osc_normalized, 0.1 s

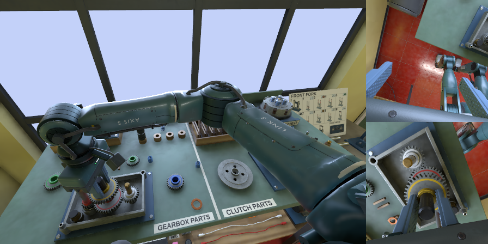R 389 95 108, 1 0 -100, -92 38 -1, 29. L 320 368 270, -1 0 -100, 0 -100 0, 110. Base. Head -20 38. Camera 111 -30 490, 74 -27 -61, -34 -94 0

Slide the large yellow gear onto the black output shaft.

[0.005, -0.002, -0.042, 0.000, 0.000, 0.000, 1.00, 0.000, 0.000, 0.000, 0.000, 0.000, 0.000, -1.00, 0.000, 0.000, 0.000, 0.000, 0.000]
